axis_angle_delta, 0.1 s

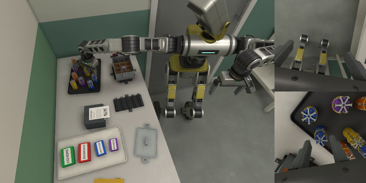R 112 -702 104, 0 0 -100, -46 -89 0, 40. L 403 -7 300, 0 0 -100, 0 -100 0, 110. Base. Camera 852 -421 934, -58 1 -81, 0 100 1

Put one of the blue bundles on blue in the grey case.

right position: 0.0 0.0 -1.8; rotation: 0.02 -0.27 0.96 0.2
base: 0.0 0.0 0.0
